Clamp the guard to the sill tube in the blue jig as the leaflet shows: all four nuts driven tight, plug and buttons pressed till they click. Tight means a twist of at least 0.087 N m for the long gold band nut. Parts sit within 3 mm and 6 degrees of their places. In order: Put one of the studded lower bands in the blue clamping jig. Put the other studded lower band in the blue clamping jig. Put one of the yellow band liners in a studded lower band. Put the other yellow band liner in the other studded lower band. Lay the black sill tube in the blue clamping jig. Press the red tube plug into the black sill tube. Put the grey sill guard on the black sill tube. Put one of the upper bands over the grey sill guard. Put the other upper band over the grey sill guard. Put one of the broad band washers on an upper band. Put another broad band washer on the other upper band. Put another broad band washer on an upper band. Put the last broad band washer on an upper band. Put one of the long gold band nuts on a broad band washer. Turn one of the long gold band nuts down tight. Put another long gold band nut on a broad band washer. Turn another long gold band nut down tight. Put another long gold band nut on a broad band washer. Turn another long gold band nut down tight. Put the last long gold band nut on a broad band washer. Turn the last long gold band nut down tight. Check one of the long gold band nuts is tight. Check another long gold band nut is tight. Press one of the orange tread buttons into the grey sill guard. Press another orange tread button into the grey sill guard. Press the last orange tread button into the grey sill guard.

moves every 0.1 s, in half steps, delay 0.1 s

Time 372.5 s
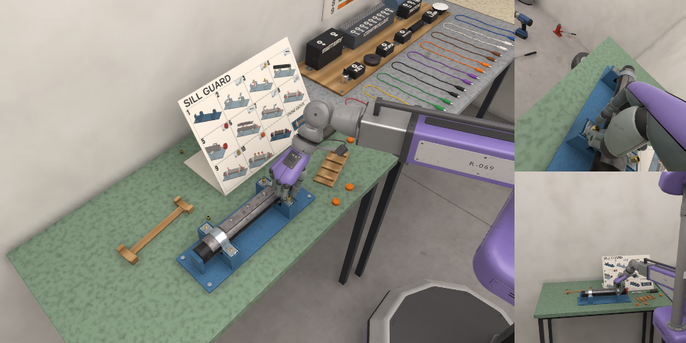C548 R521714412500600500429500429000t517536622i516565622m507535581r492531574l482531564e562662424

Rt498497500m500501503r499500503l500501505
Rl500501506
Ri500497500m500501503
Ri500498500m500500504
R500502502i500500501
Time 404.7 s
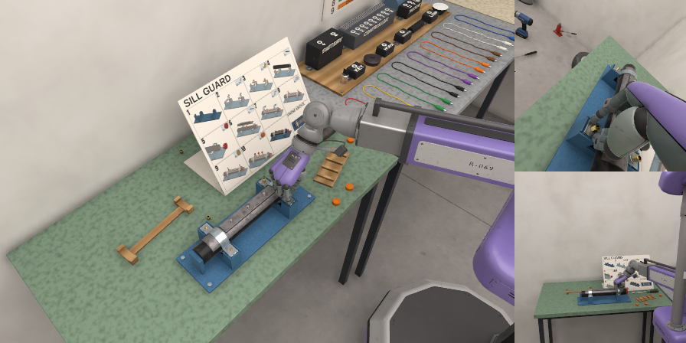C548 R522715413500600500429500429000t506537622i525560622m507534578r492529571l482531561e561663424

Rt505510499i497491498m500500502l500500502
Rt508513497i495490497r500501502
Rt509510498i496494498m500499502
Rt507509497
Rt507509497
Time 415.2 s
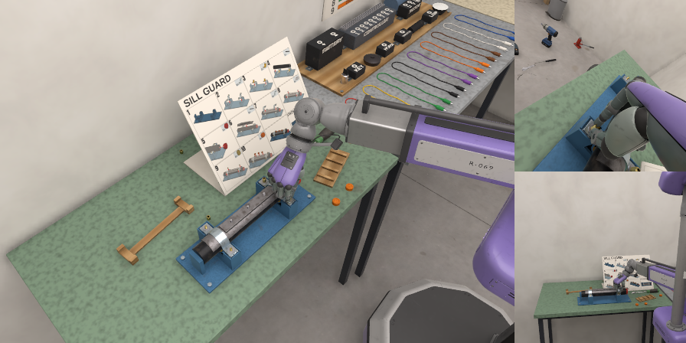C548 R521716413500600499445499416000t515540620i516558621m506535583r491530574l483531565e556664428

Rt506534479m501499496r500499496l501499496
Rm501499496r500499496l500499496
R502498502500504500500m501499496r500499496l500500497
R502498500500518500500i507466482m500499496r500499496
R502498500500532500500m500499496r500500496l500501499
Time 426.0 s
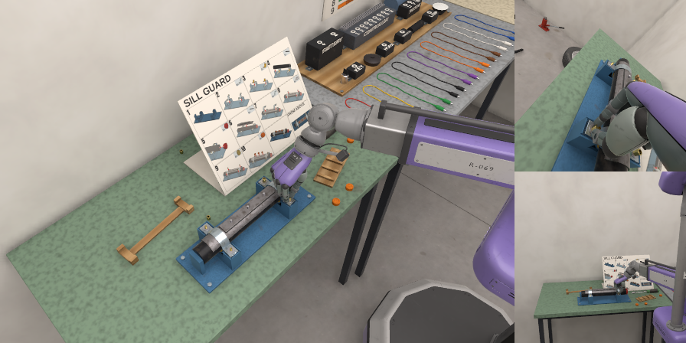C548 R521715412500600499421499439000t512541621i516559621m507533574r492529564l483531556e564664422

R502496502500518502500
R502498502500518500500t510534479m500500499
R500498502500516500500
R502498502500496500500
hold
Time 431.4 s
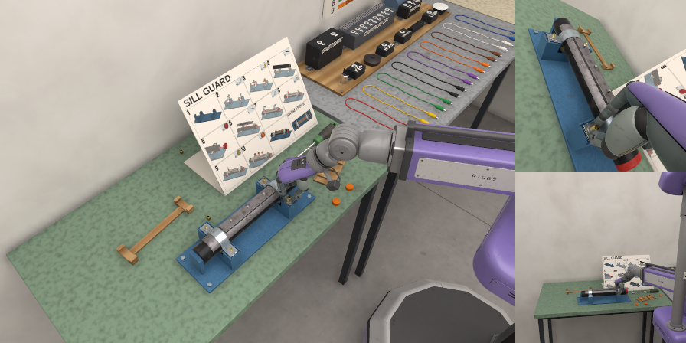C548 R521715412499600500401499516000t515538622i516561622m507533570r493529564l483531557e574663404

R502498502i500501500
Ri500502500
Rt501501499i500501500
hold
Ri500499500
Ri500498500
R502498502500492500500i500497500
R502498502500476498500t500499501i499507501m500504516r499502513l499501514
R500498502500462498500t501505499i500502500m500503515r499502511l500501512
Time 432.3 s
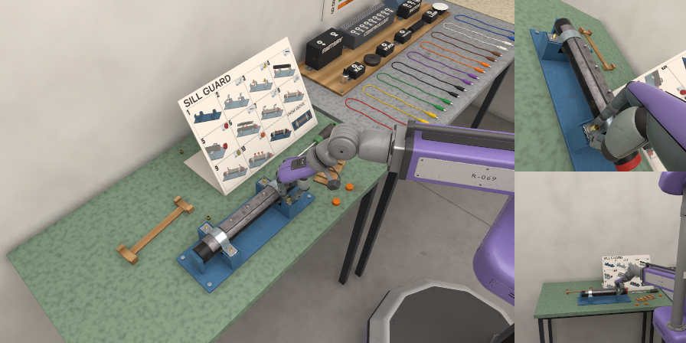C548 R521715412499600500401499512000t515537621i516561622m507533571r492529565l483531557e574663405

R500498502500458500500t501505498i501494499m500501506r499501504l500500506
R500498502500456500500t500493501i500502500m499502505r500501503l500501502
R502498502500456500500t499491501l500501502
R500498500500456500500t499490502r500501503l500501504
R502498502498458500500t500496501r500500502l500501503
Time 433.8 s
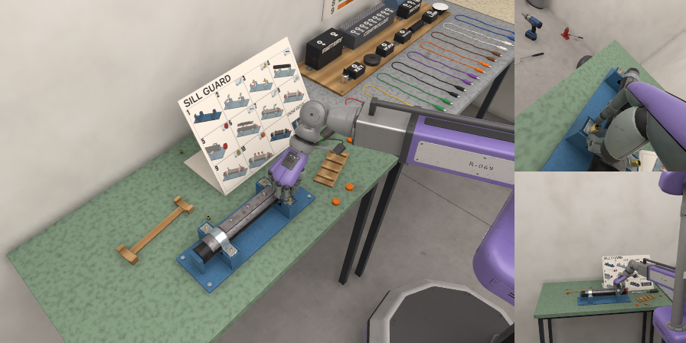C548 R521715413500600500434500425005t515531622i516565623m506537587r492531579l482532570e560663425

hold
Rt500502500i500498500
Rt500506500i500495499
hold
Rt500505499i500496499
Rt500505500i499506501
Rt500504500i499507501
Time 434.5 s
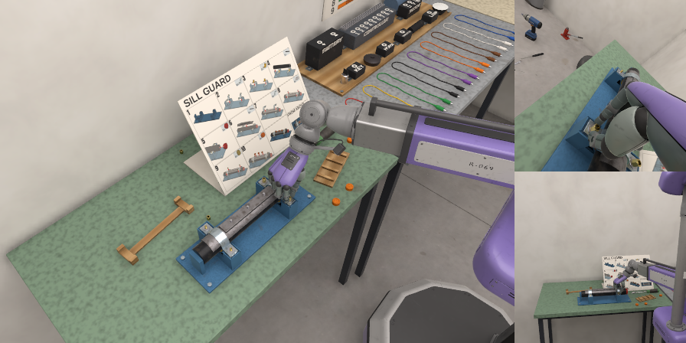C548 R521716412500600500434500425000t515537622i516561622m506537587r492531579l482532570e559663425

Rt500499500
Rt502513494i502488497m500499498r500500497l501500499
Rt504526486i505471491m501498496r500499496l501499496
Rt506535478i507463484m501498496r500499496l502499496
Rt505531481i505471487m501498496r500499496l502499496
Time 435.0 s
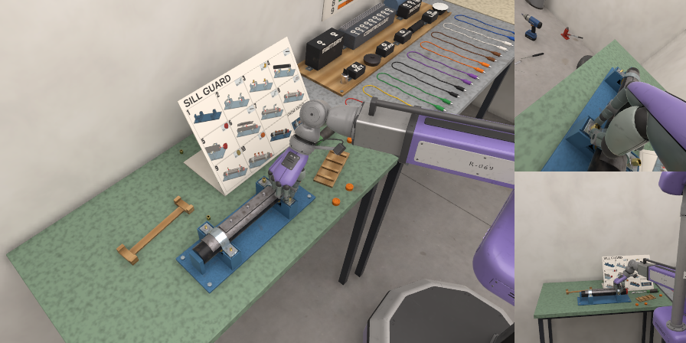C548 R521716413500600500434500425000t515540621i516560622m506536585r492531576l482532568e560663425

Rt505529483i505474489m500498496r500499496l502500496
Rt506530482i505473488m500498496r500499496l501499496
Ri505472488m500498496r500499496l501499496
Rt506531481i505472487m500498496r500499496l500499496
Rt506532480i505471487m500498496r500499496
Ri506470486m500499496r500499496l500500498
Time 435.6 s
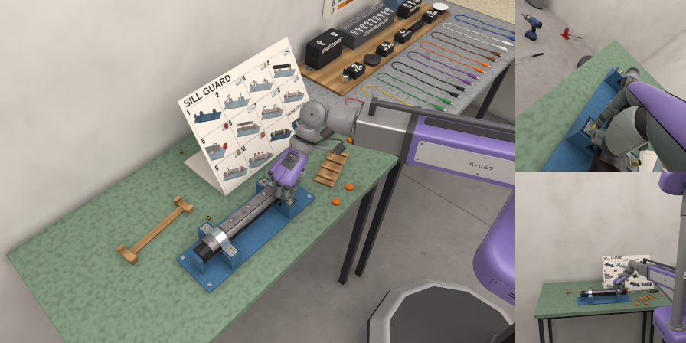C548 R521716413500600500434500425000t515541621i516559622m506535582r492529570l484530560e560664425

Rt506532479i505469485m501499496r500499496l500501498
R502496500500502500500t507533479m501499496r500500496
R502496500500510500500i506469485m500499496l500501498
R502496500500516500500m500499496r500500497
R502498500500518500500m500499496r500501497
R502498500500518500500m500499496
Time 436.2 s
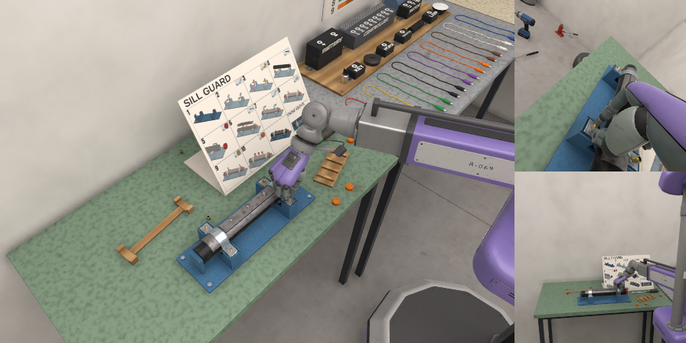C548 R521716413500600500429500429000t514541621i516559622m507534576r492528565l483531556e561663425

R502496500500518500500m500499496l501500501
R502496500500516500500m500499496
R502498502500496500500
hold
R500498502
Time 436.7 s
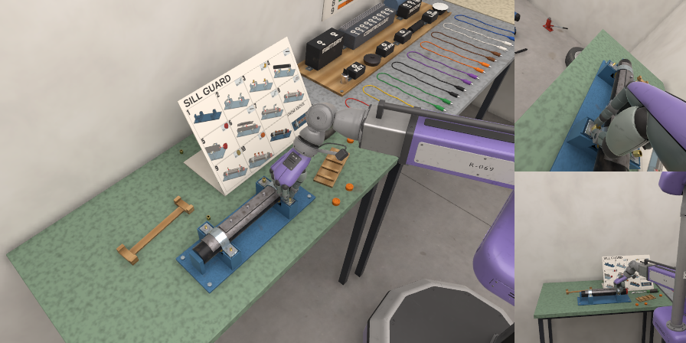C548 R521716412501600500425500434000t513541621i516559622m507533571r492529564l483531556e562664424

hold
Rt510533478m500500499
hold
R502498502500504502500
R502498502500508502500
R502498500500510502500
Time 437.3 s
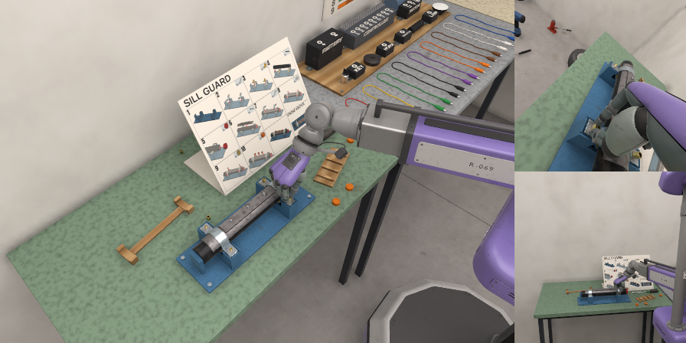C548 R521716413500600500425500434000t514541621i516559622m507533570r492529564l483531556e562664424

R500498500500508500500
R502498500500508500500
R502498502500508500500
R502498500500510500500
R500498500500508500500
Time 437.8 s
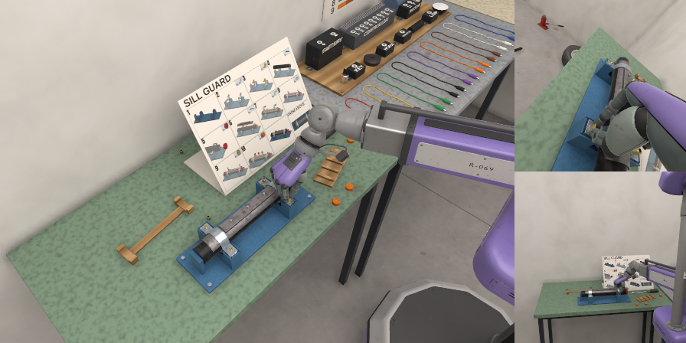C548 R521716413500600500421500439000t514541620i516559622m507533570r492529564l483531556e564664422

R502498500500506500500
R502498502500504500500
R502498502500504500500
hold
R502498500502504502500
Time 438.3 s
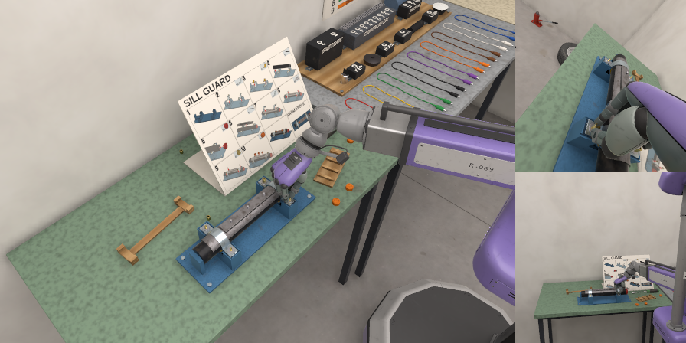C548 R521716413500600500418500443000t514541620i516559622m507533570r492529564l483531556e565664421

hold
R502498500500506500500
R500498500500508500500
R500498500500510500500
R502498500500510500500
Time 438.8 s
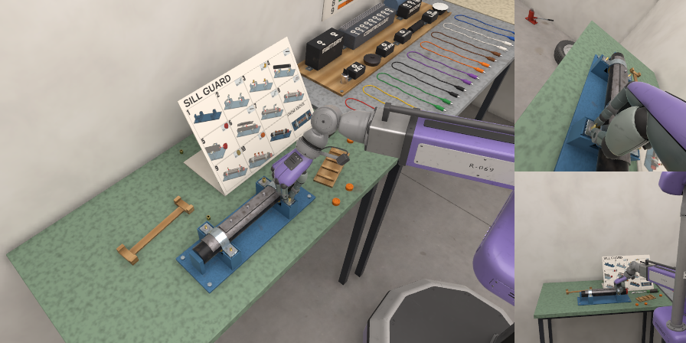C548 R521716413500600500415500447000t514541620i516559622m507533570r492529564l483531556e566664420

R502498502500508500500
R502498502500508500500t510533479i506470486
hold
R500498502500504500500
R500498502500504500500
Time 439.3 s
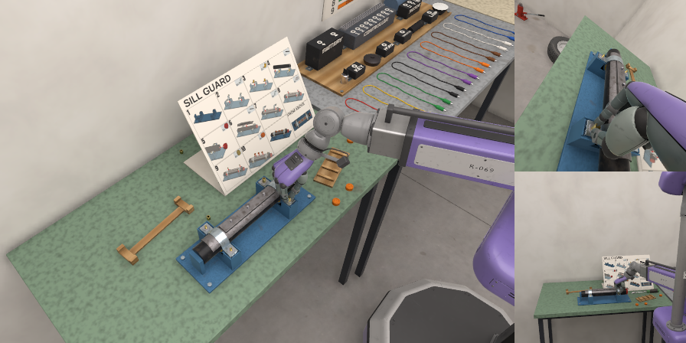C548 R521716412500600500412500452000t514541620i516559622m507533570r492529564l483531556e567663419

R502498502500500500500
hold
hold
hold
hold
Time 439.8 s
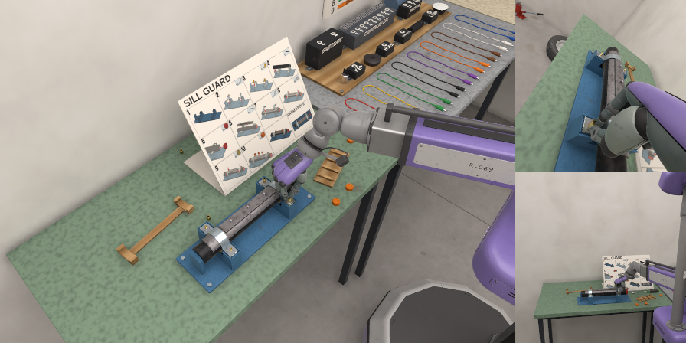C548 R521716414500600501412500453000t518543620i516558621m507533570r492529564l483531556e567663420

R505496491t505524486i505476490
Rt502510495i502491497r500500499
Rt501500500i500501500r500501500l500500499
Rt501500500r499500500l499500500
Rt501500499r499500500l500500501
R503496495i500499500r500499500l500500501
R504490497t502500499i500501500l501500500
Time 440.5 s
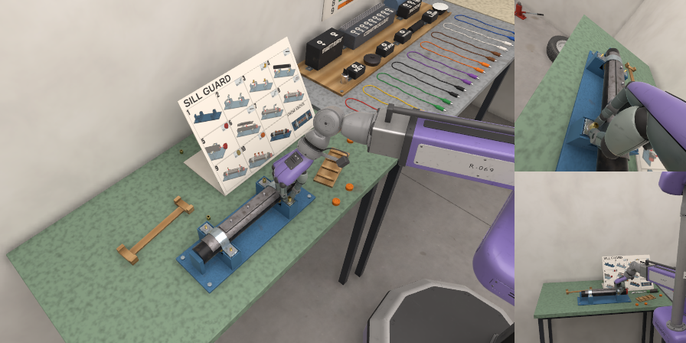C548 R521716413500600501412500453000t516539621i516561622m507533570r492529564l482531556e567663419

R504482499
R502478500t502501499i500501500r500500499
R502480500
Rt500497500i500503500m500500503r500500503l500499504
R502494502t498492502i499505501m500501510r499501509l500499507
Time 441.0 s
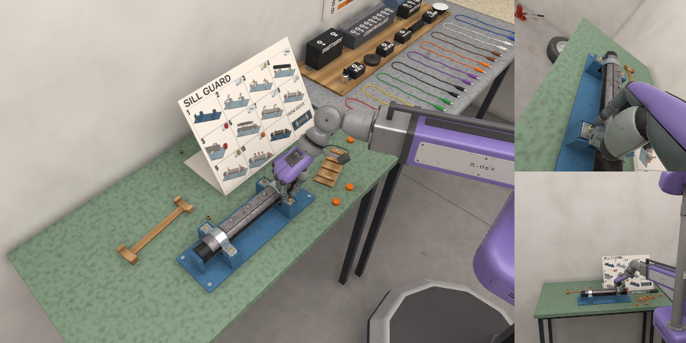C548 R521712412500600500412500452000t518539620i516562622m507533570r492529564l483531556e567661419

Rt497491502i499506501m500501507l500500506
Ri499504501m500503510l500501509
Ri500501500m500502507r500502506l500502507
R502498500500494500500i500499500m499502507r500501503l500502507
R502498500500484500500t500499500i500498500m499501504r500501503
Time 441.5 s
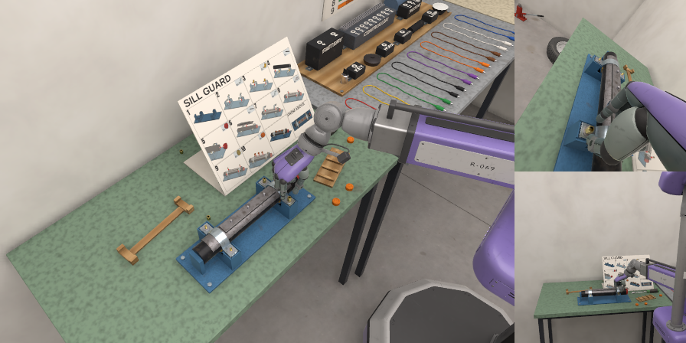C548 R521712413500600500412500452006t515530622i515568623m507535582r492530575l483531566e567660419

R502498500500476500500
R502498502498472500500l500500502
R502498502498470502500m500501501
R502498502498470502500
R502500500500476500500
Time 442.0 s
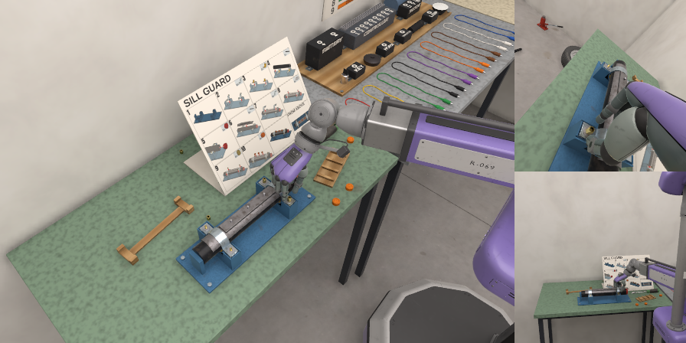C548 R521712412500600500422500437007t515529622i515566623m506536586r492531578l482532570e564660423

R502504500
R502508500
R502510502
R502512502
R502510502
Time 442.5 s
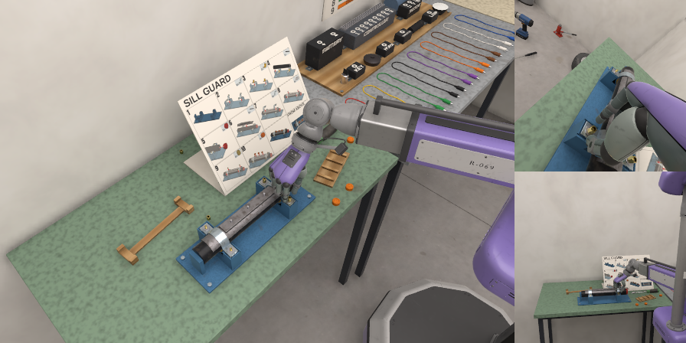C548 R521713412500600500430500429007t515529622i515566623m506537587r492531578l482532570e561662424

R502506500
R502502500
hold
hold
hold
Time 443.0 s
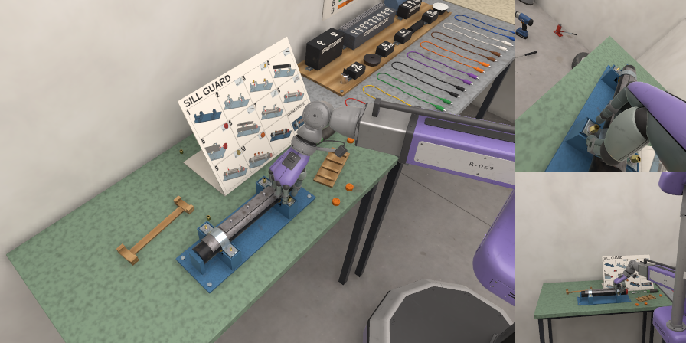C548 R521715412500600500429500429007t515529622i515566623m506537587r492531578l482532570e561663424

R504498501500496500500
R504500499500494500500
R504500499500494500500
hold
hold
hold
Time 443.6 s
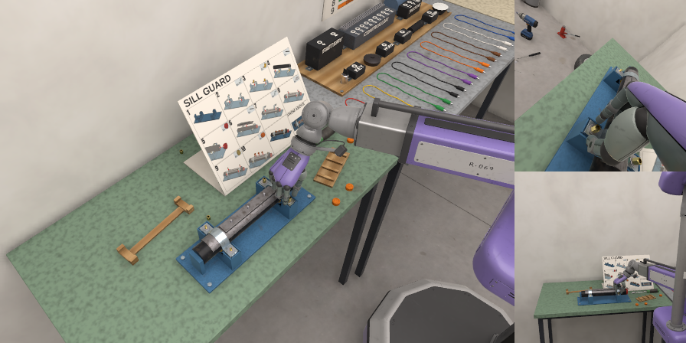C548 R522715412500600500432500427007t515529622i515566623m506537587r492531578l482532570e561663425

R500498502
R500498502498500502500
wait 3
Rt500503500i501496499
Rt500504500i501495499
Rt500504500i501497499
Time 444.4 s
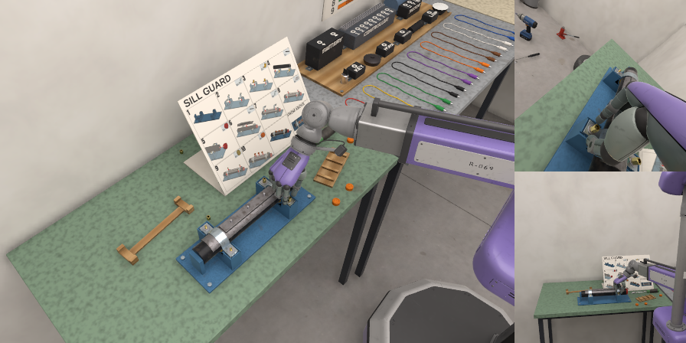C548 R521715412499600499432499427006t515530622i515565623m506537587r492531578l482532570e561664425

Rt500504500i500502500
Rt500504500i499504501
Ri499504501
Rt500504500i499507501
Rt500504500
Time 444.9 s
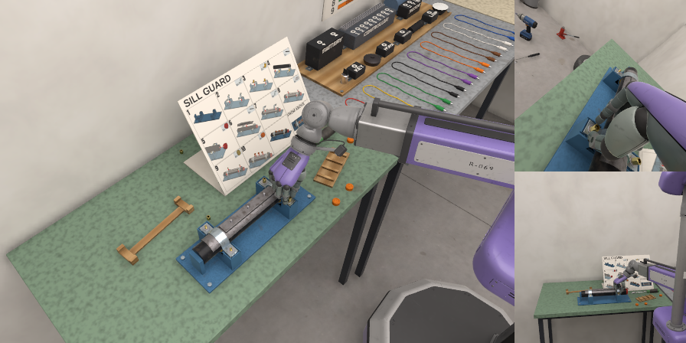C548 R521715412499600499432499427000t515536622i515566623m506537587r492531578l482532570e561664425

hold
Rt500503498i501493499
Rt502514493i503479496m500498497r500499497l501500498
R502498500t503527485i505467489m501498496r500499496l501499496
Rt505534479i506464484m501498496r500499496l502499496
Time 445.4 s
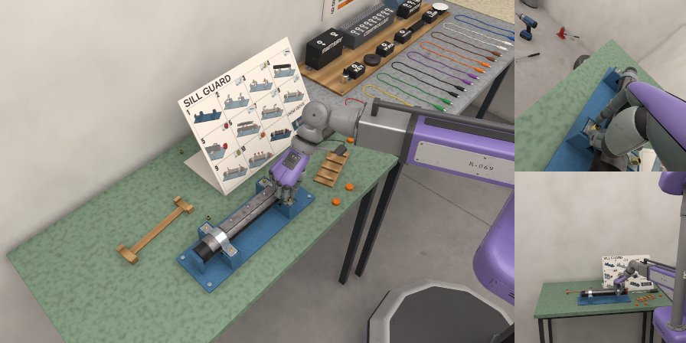C548 R521715412499600499432499427000t515539621i516563622m506536586r492531578l482532570e561664425

Rm501498496r500499496l502499496
Ri505469485m500498496r500499496l501500496
Rm500498496r500499496l501499496
Rt506533479m500498496r500499496l501499496
Rm500499496r500499496l501500496
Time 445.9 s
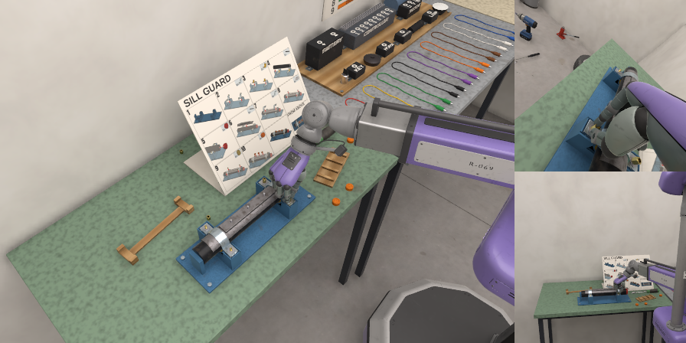C548 R521716412499600499432499427000t515540621i516558621m506535582r492529572l484530562e561664425

hold
R502498500500502500500m500499496r500499496
R502496500500514500500m500499496r500499496l500500498
R502496500500528500500
R502496500500530500500m500499496r500500497
R502498500500524500500m501499496l500501500
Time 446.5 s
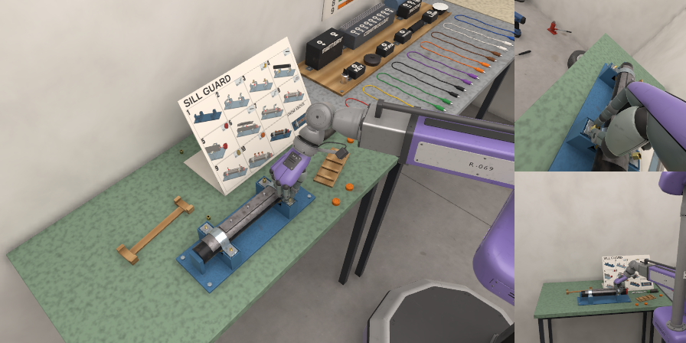C548 R521715412500600499424499435000t514540621i516558621m506534577r492528566l484530557e563664424

R502498502500490500500
Rm500499496r500501498
R500498502
Rt508533479m500500496r500501498
hold
R502498500500502500500
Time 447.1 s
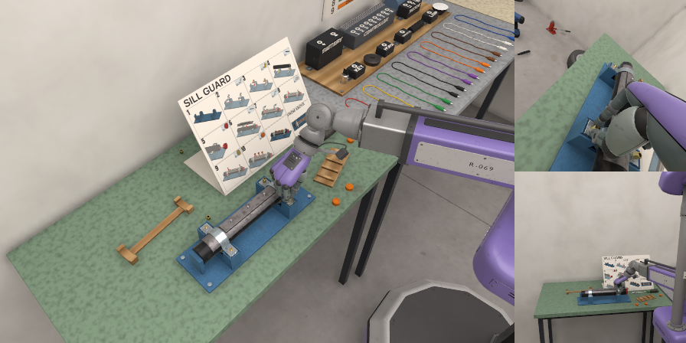C548 R521716412500600499425499433000t514540621i516559622m507533570r492529565l483531557e563664423

R500498500500510502500
R500498500500516502500
R502496502500518502500
R502498502500518500500
R500498502500518500500
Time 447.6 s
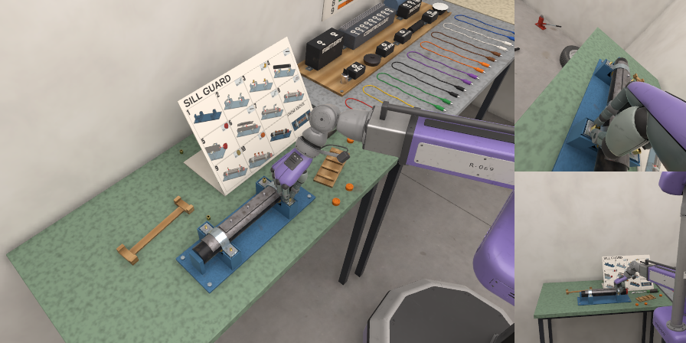C548 R522715412499600499419499441000t514541621i516559622m507533570r492529564l483531557e565664422

R500498502500518500500
R502496500500518500500
R502496500500516502500
R500498502500512502500t511533478r499500498
R500498502500508500500
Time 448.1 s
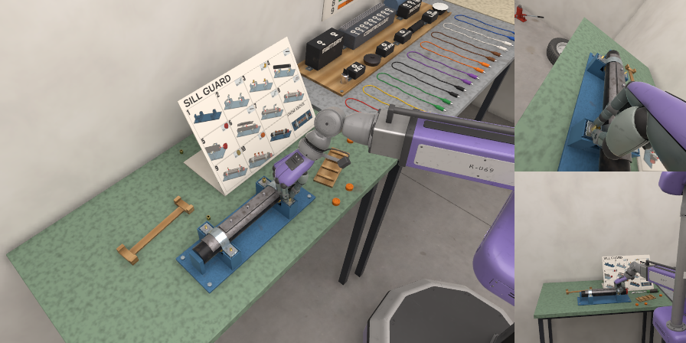C548 R522716412499600499412499453000t512541620i517558622m507533570r492529564l483531557e568664419

R500498502500506500500
R502496502502506500500
R502498502500500500500
hold
Rt513533478
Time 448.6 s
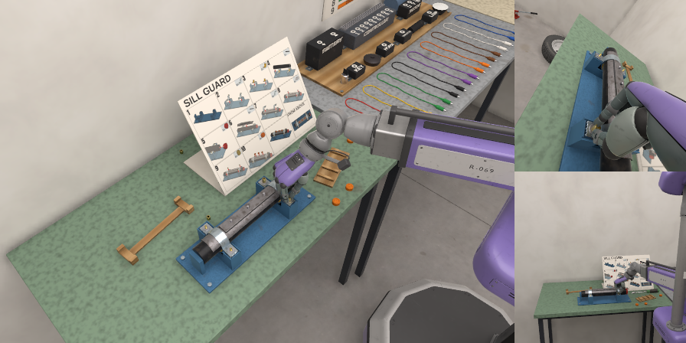C548 R522716412499600499411499455000t512541620i517559622m507533570r492529564l483531556e568664419

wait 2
R502498500500502500500
R502498500502506500500
R502498502502508500500
R502498502500510500500
R502498502500510500500
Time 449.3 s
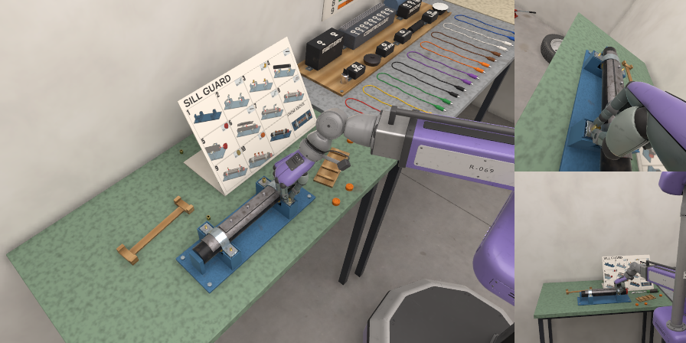C548 R522716412499600500409499458000t512541620i517559622m507533570r492529564l483531556e569664418

R502498502500498500500t514533478i506470486
hold
hold
hold
hold
Rt510524487i504480492r500500499
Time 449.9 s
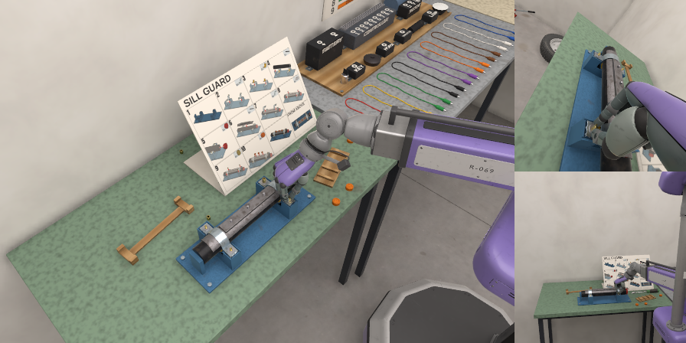C548 R522716412499600500409499458000t513541620i516559622m507533570r492529564l483531556e569664418

R502496502t503506498i501495499r500500499l500500501
Rt500499500i499500500r499500500l499500500
R502498498i496501500r499500500l501500500
Rt500499500r500500499l501500500
R502498502i499501500r501500500l501500500
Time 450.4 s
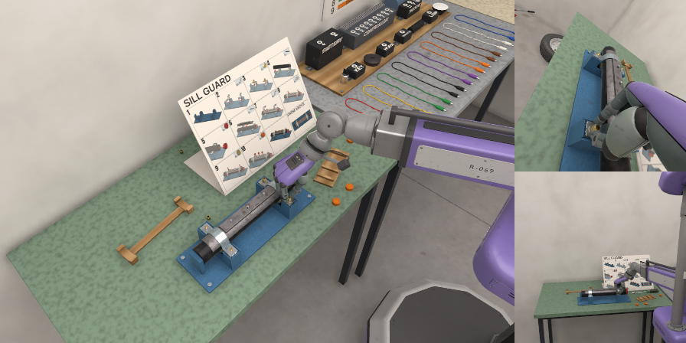C548 R521715412499600500409499458000t512538621i517561622m507533570r491528564l483531556e569663418

Rt501497499i499503500
Rt502492500i499506501m500501507r500500503l500501504
Rt502492501i499506501m500501506r500499506l500500506
Rt502495501i500503500m499502511r499502509l500500507
Rm499502506r499501506l500500509
R502492500i500498500m499502509r499501504
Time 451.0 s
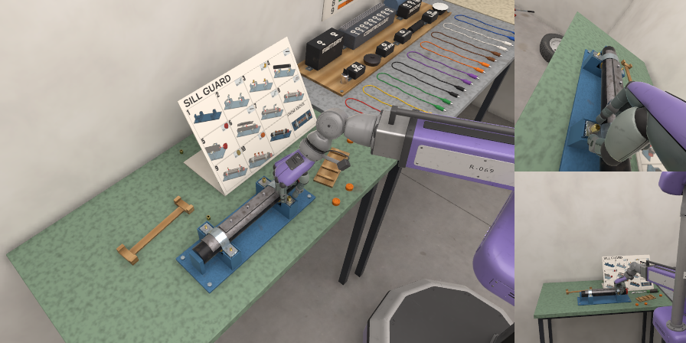C548 R521715412499600500409499458005t514531621i515567623m507534577r492528570l483531561e569663418

R502480500i500498500r500501503l499501504
R502464500m500501505r500501502l500501502
R504452501r500501502l500501503
R502454502r500501502l500500503
Rl500500502
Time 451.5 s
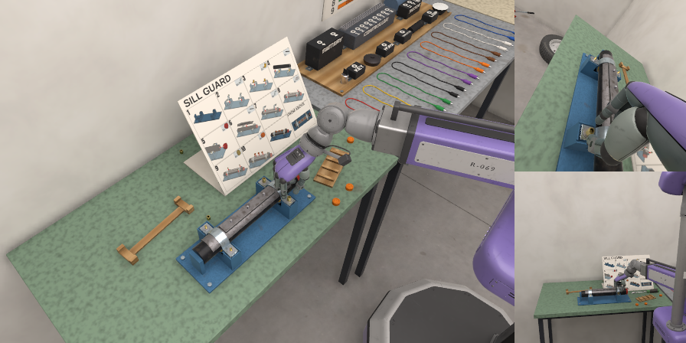C548 R521710412499600500409499458005t515530621i516565623m506536586r491530577l482532568e569659417

R502490502l500500502
hold
hold
R502510500500484500500
R500520500500468500500
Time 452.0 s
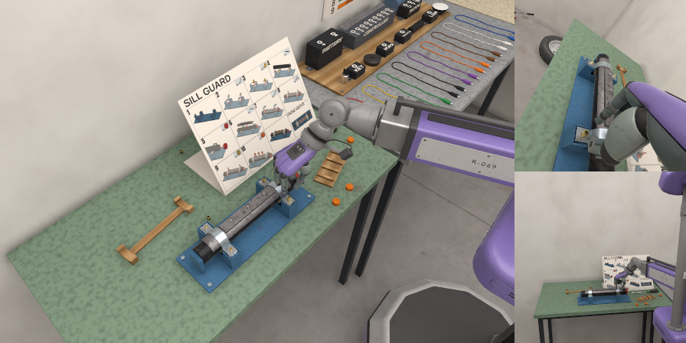C548 R522707412499600500409499458005t515530621i516565623m506536586r491531578l482532570e569656418

R500528502500458500500
R500526502500460500500
R502524502500474500500
R502518502
R502514502
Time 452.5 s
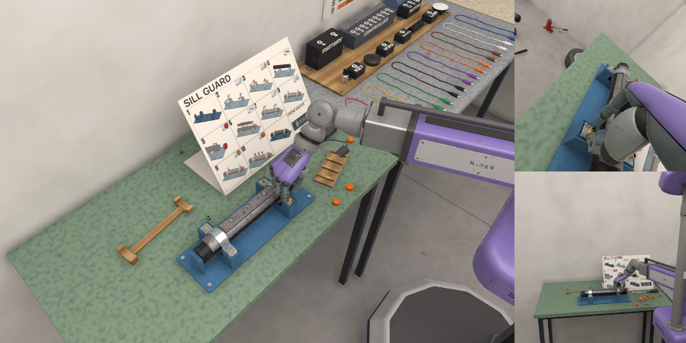C548 R521713412499600500424500435005t515530621i516564623m506536586r491531578l482532570e563661423

R502510502
R502506502
R502504502
hold
hold
